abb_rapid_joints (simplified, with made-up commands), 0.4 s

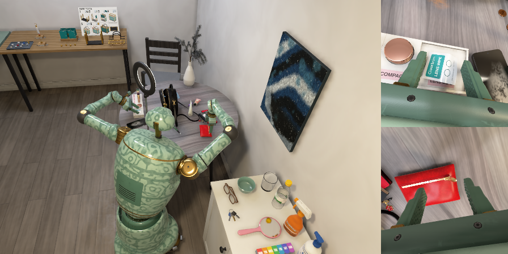R joints 144 26 -111 83 -97 103 76, 650 -141 76, 0 1 -100, -84 -55 -1, 60. L joints 90 101 -65 103 -62 67 -80, 547 444 48, 48 -59 -65, -77 -64 0, 56. Torso joints 47. Base. Camera -612 -643 1306, 65 34 -68, 51 -86 5
T_ROB_R: MoveAbsJ [144.4,25.6,-110.9,82.5,-96.6,102.7,76.3], v10, fine, tool0;
T_ROB_R: g_MoveTo 60.1;
T_ROB_L: MoveAbsJ [90.3,101.2,-65.3,103.4,-62.1,66.8,-79.5], v10, fine, tool0;
T_ROB_L: g_MoveTo 56.1;
Set_torso [47.3];
Set_base [0.0,0.0,0.0];

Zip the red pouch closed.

T_ROB_R: MoveAbsJ [144.4,25.5,-110.9,82.4,-96.6,102.7,76.3], v10, fine, tool0;
T_ROB_L: MoveAbsJ [91.4,100.6,-56.8,102.2,-66.9,75.3,-74.9], v150, fine, tool0;
T_ROB_L: g_MoveTo 61.8;
Set_base [0.1,0.0,0.0];
